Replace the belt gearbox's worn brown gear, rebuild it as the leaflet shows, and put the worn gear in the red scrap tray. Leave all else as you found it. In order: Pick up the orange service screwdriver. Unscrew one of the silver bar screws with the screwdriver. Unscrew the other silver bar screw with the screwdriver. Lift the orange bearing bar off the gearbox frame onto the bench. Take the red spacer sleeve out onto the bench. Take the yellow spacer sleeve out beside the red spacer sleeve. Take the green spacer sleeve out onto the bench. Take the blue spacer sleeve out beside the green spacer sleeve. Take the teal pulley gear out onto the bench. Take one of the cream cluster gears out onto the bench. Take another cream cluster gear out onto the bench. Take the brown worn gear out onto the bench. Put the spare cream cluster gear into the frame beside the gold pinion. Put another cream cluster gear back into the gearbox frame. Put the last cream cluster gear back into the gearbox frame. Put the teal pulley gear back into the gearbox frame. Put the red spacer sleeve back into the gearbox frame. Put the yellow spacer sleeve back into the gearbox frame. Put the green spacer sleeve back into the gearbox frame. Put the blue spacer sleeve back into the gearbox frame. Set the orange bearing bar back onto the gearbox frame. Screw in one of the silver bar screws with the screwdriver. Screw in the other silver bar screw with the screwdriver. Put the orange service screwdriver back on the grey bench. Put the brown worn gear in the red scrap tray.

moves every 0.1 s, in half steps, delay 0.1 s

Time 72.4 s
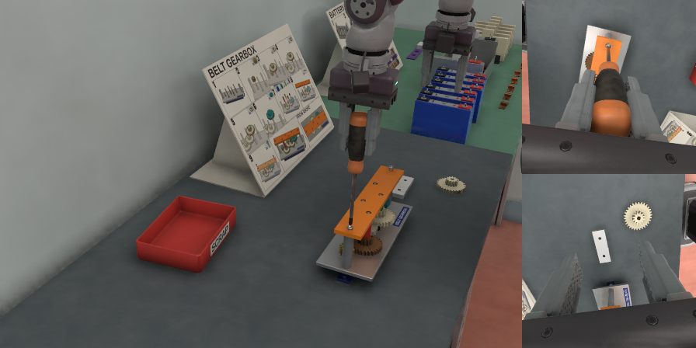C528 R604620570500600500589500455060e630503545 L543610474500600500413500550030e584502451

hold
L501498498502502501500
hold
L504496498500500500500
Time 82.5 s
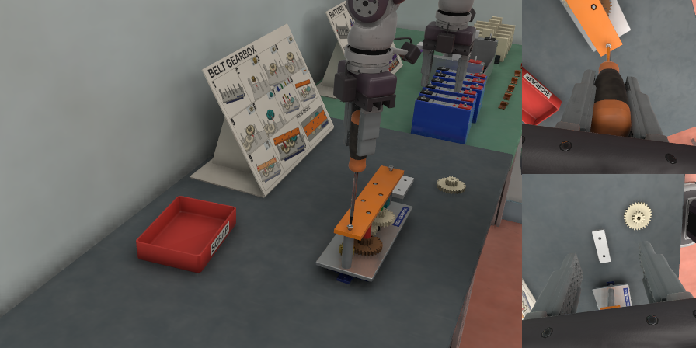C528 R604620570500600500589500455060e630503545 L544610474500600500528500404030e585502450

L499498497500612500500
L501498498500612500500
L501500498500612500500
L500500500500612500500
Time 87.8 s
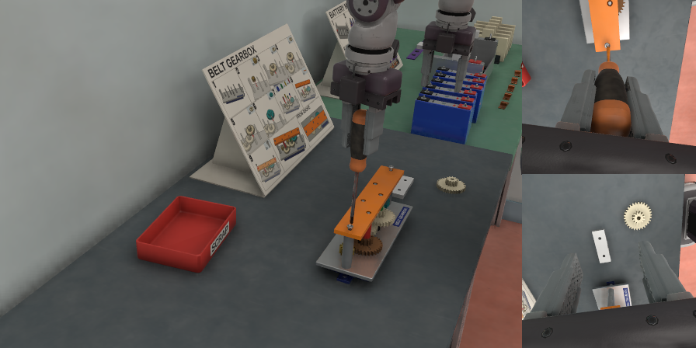C528 R604620570500600500589500455060e630503545 L544610474500600500565500424030e585502450

L499498497500612500500
L501498498500612500500
L501498498500612500500
L501498498500612500500
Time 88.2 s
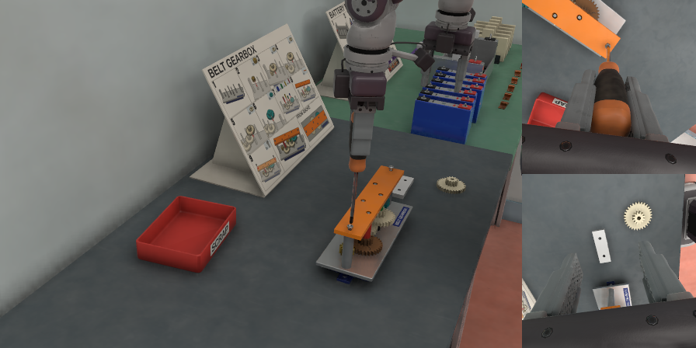C528 R604620570500600500589500455060e630503545 L544610473500600500485500401030e585502450

L501498498500610500500
L501498498500612500500
L500498500501612498500
L500498500501612498500
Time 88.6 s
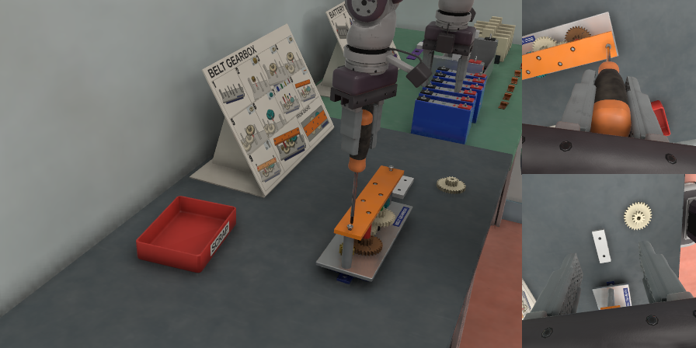C528 R604620570500600500589500455060e630503545 L543610473500600499415500447030e585502450

L501498498502612501500
L501498498502612501500
L503498499500610500500
L502500501500604500500
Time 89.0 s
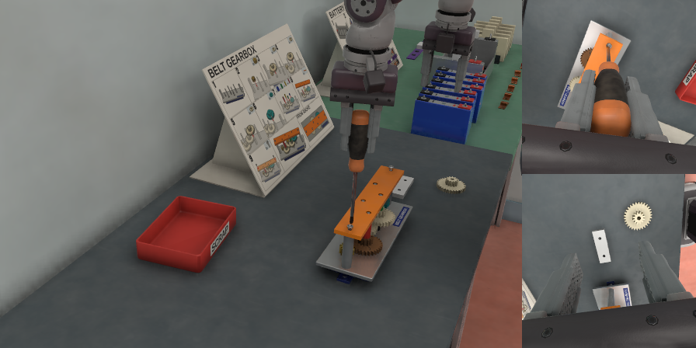C528 R604620570500600500589500455060e630503545 L543610474500600500405500531030e585502450

L500500500502564501500
L501498498
L504496498500502500500
L504498498
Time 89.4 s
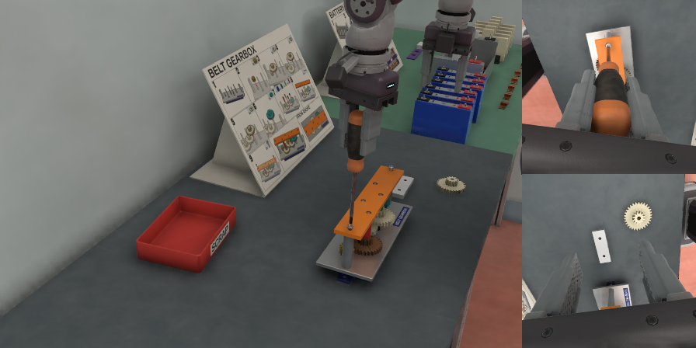C528 R603620570500600500589500455060e630503545 L543610474500600500431500573030e585502451

hold
L501500498
L501502498
L501506498
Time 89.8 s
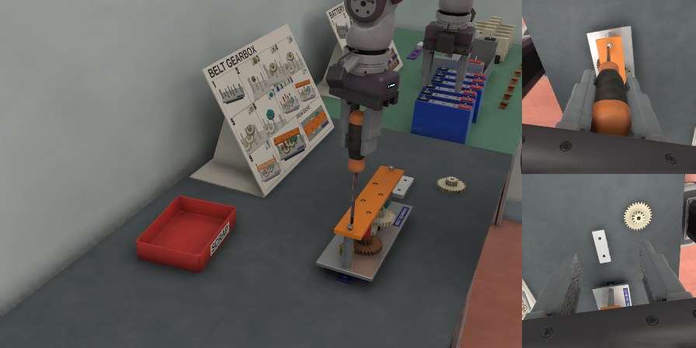C528 R604620570500600500589500455060e630503545 L543610474500600500431500573030e585502451

L501508498500494500500
L504506498500454500500
L505502496500410500500
L505502496500392500500
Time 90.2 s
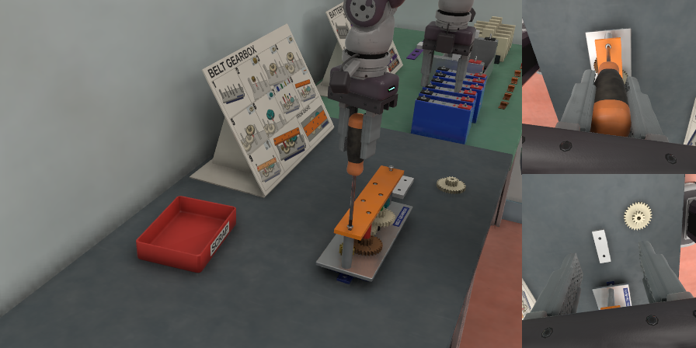C528 R604620570500600500589500455060e630503545 L543611474500600500421500561030e584502451

L502502497499388497500
L502502497499388497500
L504502498500386500500
L504502498500386500500
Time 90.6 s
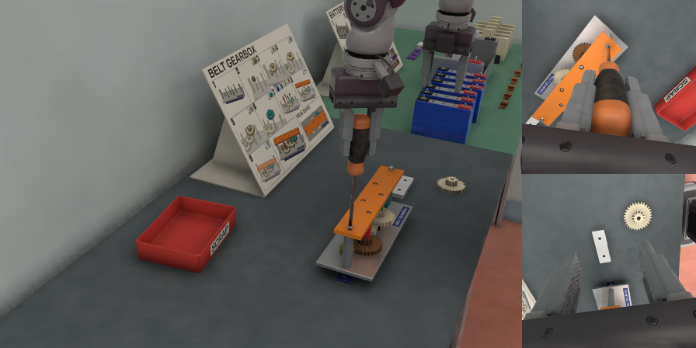C528 R604620570500600500589500455060e630503545 L543611474500600500402500481030e584502451

L504502498501386498500
L502502497501388498500
L504502498500388500500
L504502498500388500500
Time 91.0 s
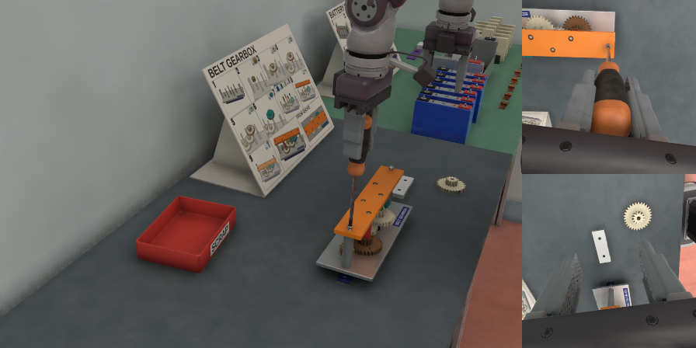C528 R604620570500600500589500455060e630503545 L543611473500600500451500413030e584502451

L504502498500388500500
L504502498500388500500
L504502498500386500500
L502502497500386500500
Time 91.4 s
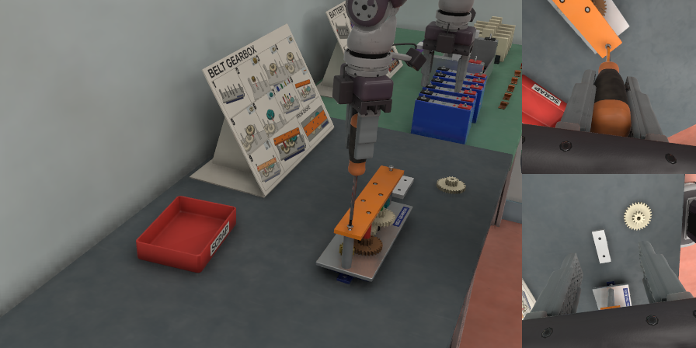C528 R604620570500600500589500455060e630503545 L544611474500600499534500406030e584502451

L502502497500386500500
L504502498500386500500
L504502498500388500500
L502502497500388500500
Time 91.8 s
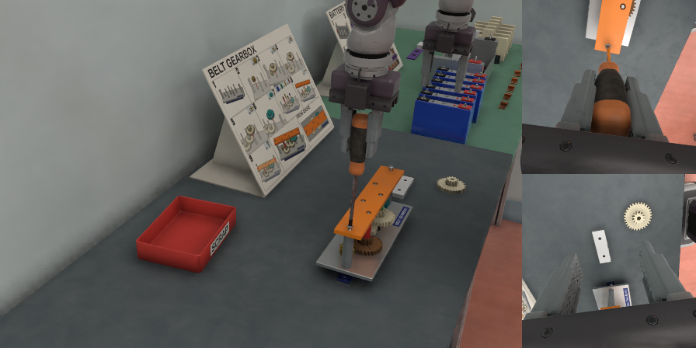C528 R604620570500600500589500455060e630503545 L544611474500600500594500466030e584502451

L501502498500388500500
L503502499498388499500
L503500499498396499500
L504492498500434500500
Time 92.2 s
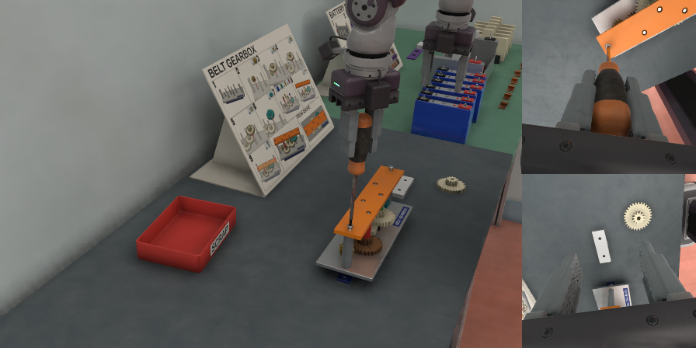C528 R604620570500600500589500455060e630503545 L544611474500600500587500549030e584502451

L504486498500486500500
L504488498498546499500
L504494498500590500500
L501498498501608498500
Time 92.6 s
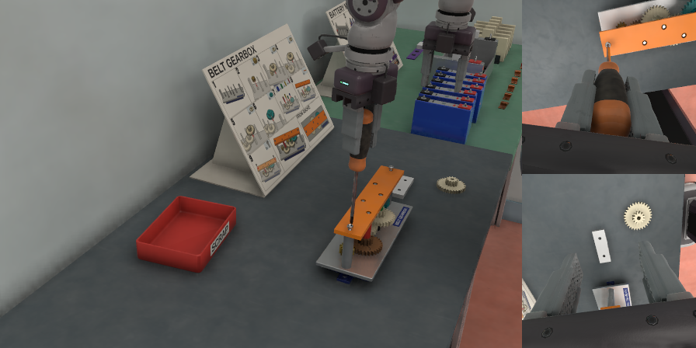C528 R604620570500600500589500455060e630503545 L544610474500600499580500560030e585502451

L502498497501610498500
L502498497500610500500
L502498497500610500500
L502498497501612498500
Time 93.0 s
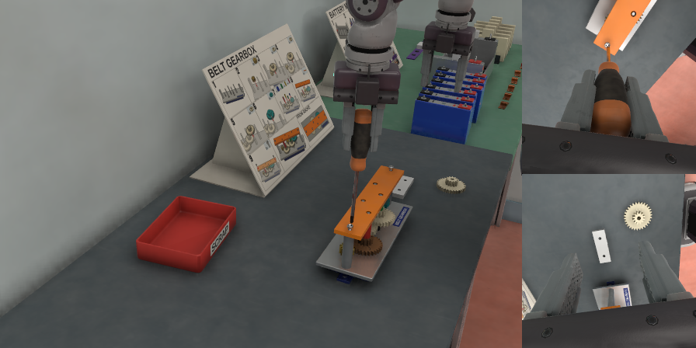C528 R603620570500600500589500455060e630503545 L544609474500600500598500479030e585501450

L501498496501612498500
L499498497500610500500
L501500498500612500500
L501498498500612500500
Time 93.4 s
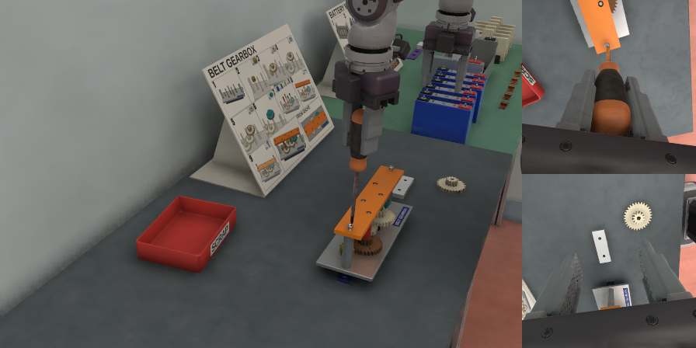C528 R604620570500600500589500455060e630503545 L544609473500600500548499412030e585501450

L499498497501610498500
L499498497501612498500
L501498498500612500500
L501498498502612501500
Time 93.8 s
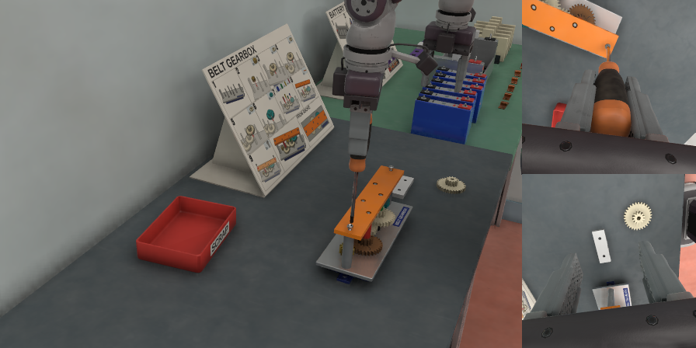C528 R604620570500600500589500455060e630503545 L543610473501600500464500407030e585502450

L501498498500612500500
L501498498500612500500
L500498500500612500500
L500498500500612500500
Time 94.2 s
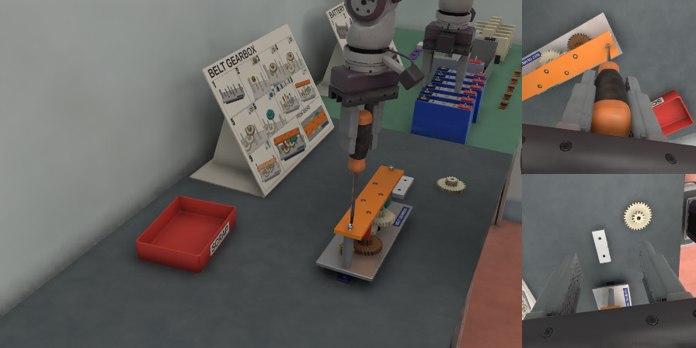C528 R604620570500600500589500455060e630503545 L543610473500600500406500467030e585501450

L502498501500612500500
L503498499502612501500
L503500499502602501500
L503500499500562500500
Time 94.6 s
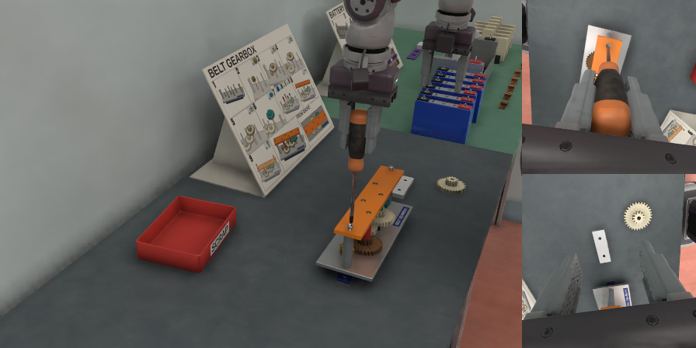C528 R604620570500600500589500455060e630503545 L543610474500600500414500551030e585502450

L501498498500522500500
L501498498
hold
L503498499500500500500
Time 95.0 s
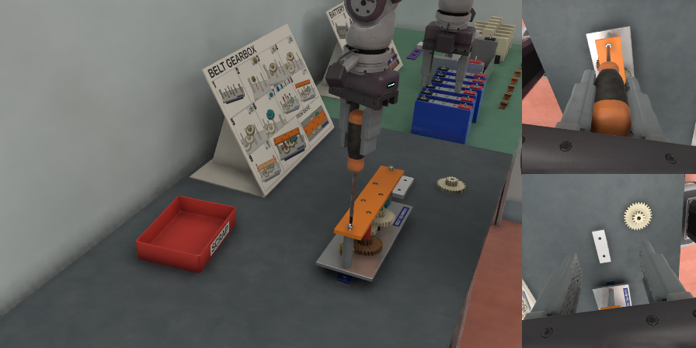C528 R604620570500600500589500455060e630503545 L543610474500600500432500573030e585502451

L503500499
L501502498
L501506498
L501508498500492500500
L502506497500452500500
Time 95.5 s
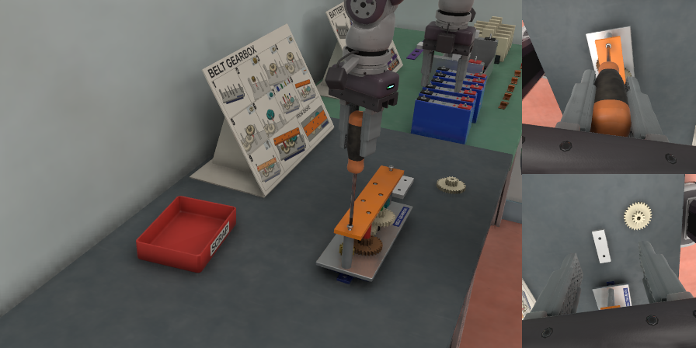C528 R604620570500600500589500455060e630503545 L543611474500600500432500573030e584502451

L504502498500410500500
L504502498500392500500
L502502497501388498500
L502502497501386498500
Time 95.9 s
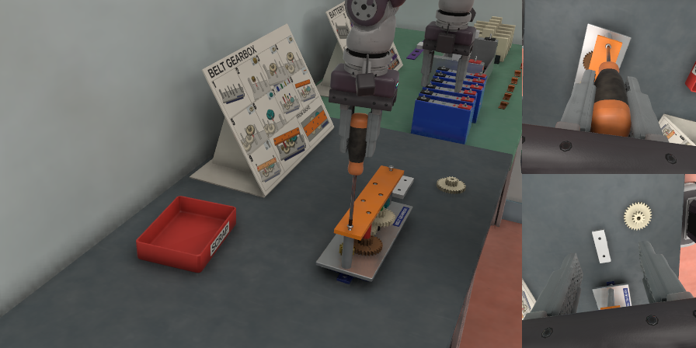C528 R604620570500600500589500455060e630503545 L543611474499600500403499524030e584502451

L504502498501386498500
L504502498500386500500
L504502498500388500500
L504502498501388498500
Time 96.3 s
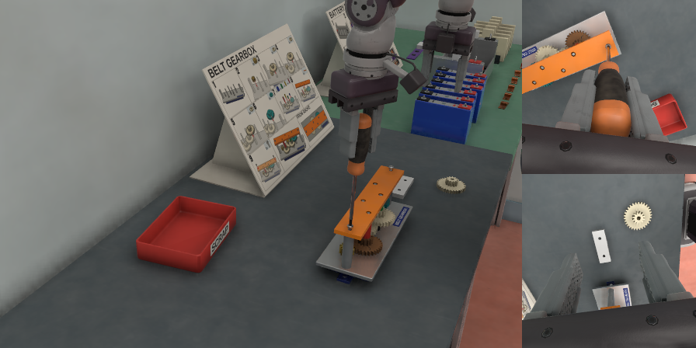C528 R604620570500600500589500455060e630503545 L543611474500600500419499442030e584502451

L502502497501386498500
L504502498501386498500
L503502499500386500500
L503502499500388500500
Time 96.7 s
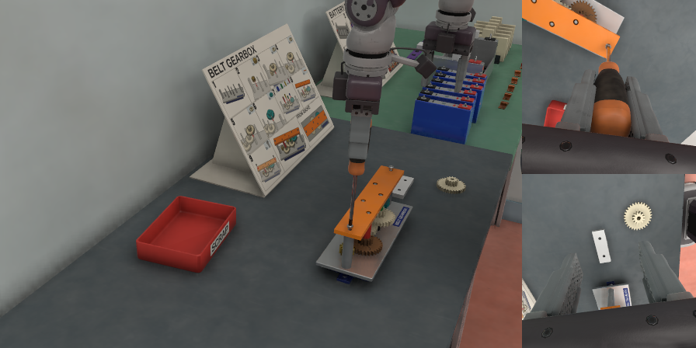C528 R604620570500600500589500455060e630503545 L543611473500600500492500400030e584502451

L504502498500388500500
L504502498500388500500
L503502499500386500500
L503502499500386500500
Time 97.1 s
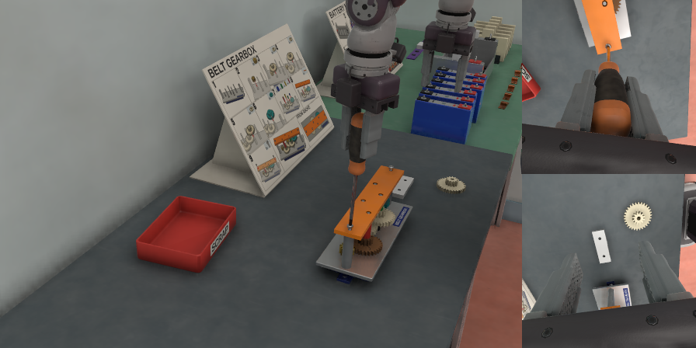C528 R604620570500600500589500455060e630503545 L544611474500600500570500429030e584502451

L503502499500386500500
L501502498500386500500
L501502498500388500500
L501502498500388500500
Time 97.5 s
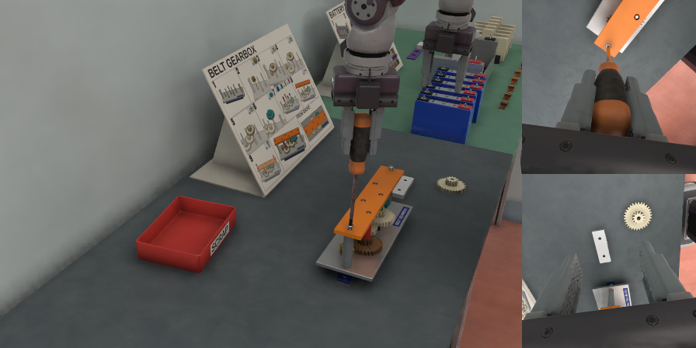C528 R604620570500600500589500455060e630503545 L544611474500600500600500509030e584502451

L504502498500394500500
L504502498500434500500
hold
L501502498500496500500
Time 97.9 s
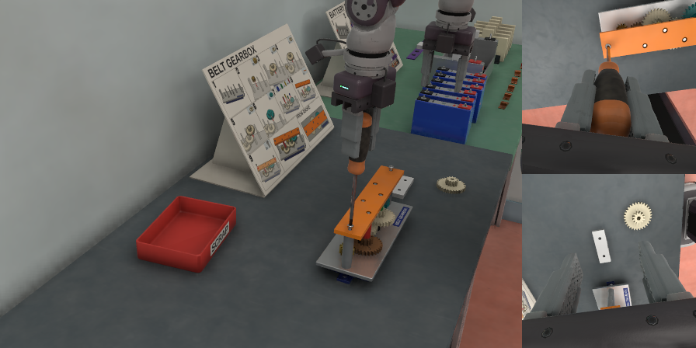C528 R604620570500600500589500455060e630503545 L544611474500600500570500571030e584502451

hold
hold
R501498498500500500512 L504492498
L504484498
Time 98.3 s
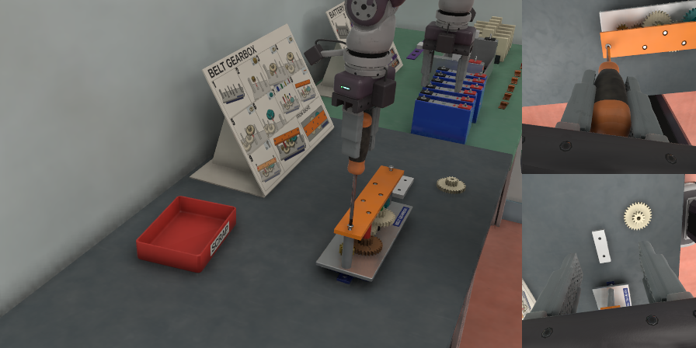C528 R604620570500600500589500455060e630503545 L544611474500600500569500572030e584502451

L501478498
R500500493 L502478494500506500500
R481506468 L500480476500532500500
R458512440 L494482455500560500500
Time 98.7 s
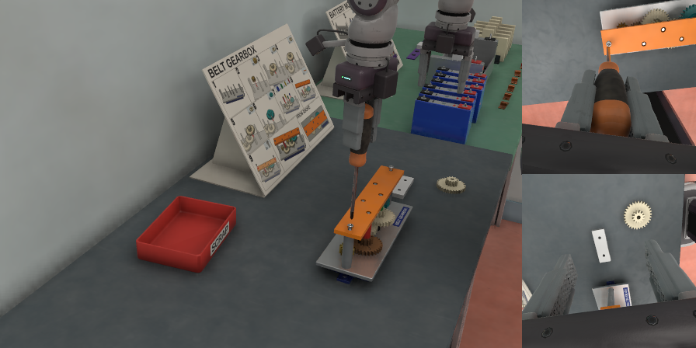C528 R603620569500600500589500455072e630503545 L544607473500600500573500568030e586500450

R445516421 L492484441500578500500
R440518411 L491484436500586500500
R438518410 L492482437500586500500
R438518410 L495480436498588499500
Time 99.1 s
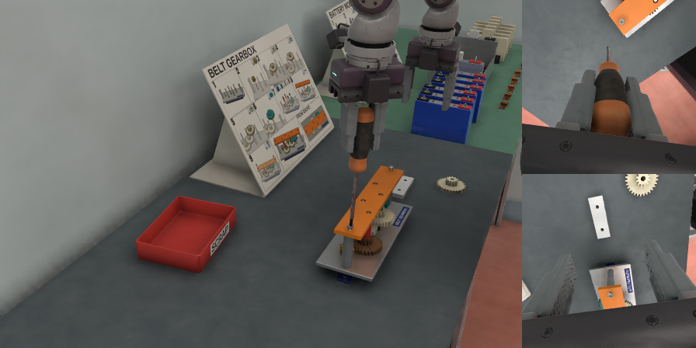C528 R590624552501600501589500455072e621505538 L541603460500600501599500515030e589498444

R440518411 L495480436497590501500
R441518412 L494482438499588502500
R440518411 L492482437500588500500
R440518411 L492482437498588499500
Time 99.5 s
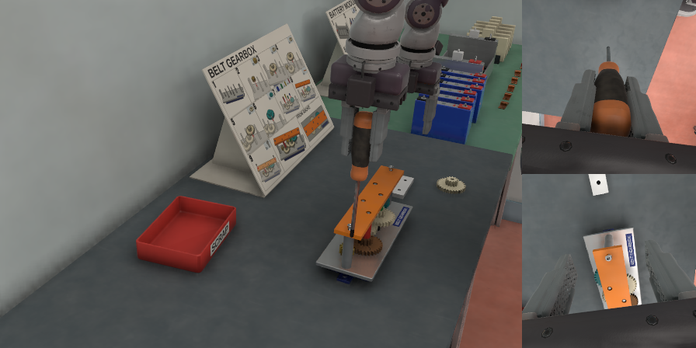C528 R577629533501600501589500455072e611510528 L540600447500600501586501449030e591497438

R444522409496500502500 L492482437497588501500
R447524411 L494480438497588501500
R456522419 L496482442497582501500
R466518433 L498484450500572500500
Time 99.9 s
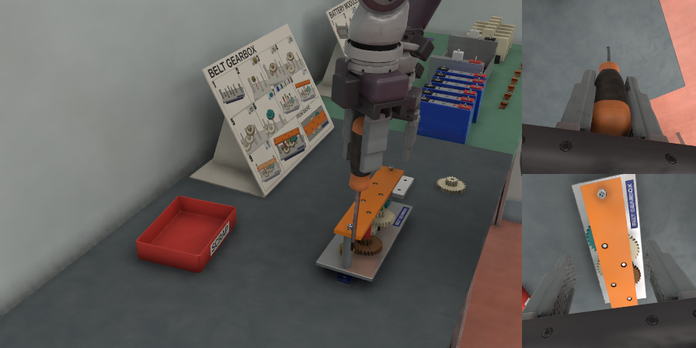C528 R564634513501600501589500455072e602517516 L537596432500600501535500406030e592496434

R483512462 L499490470500544500500
hold
L503496502
R503498502
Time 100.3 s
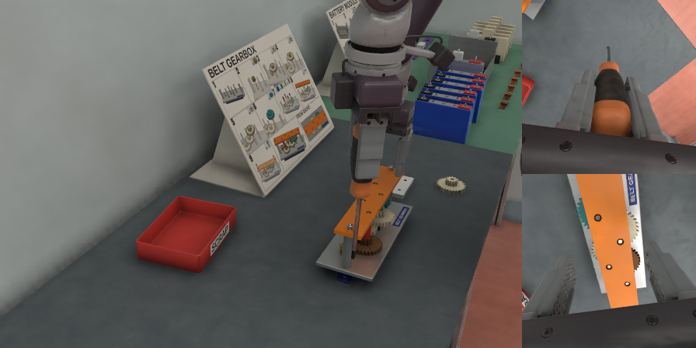C528 R560636506500600500589500455072e598521511 L537595427500600500509500400030e592496432

hold
hold
hold
R503498502
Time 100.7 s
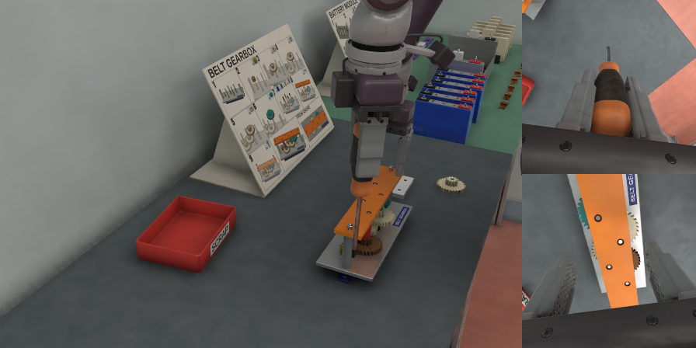C528 R560636506500600500589500455072e598520511 L537594427500600500509500400030e592496432

hold
hold
hold
hold
R501516488500500500490
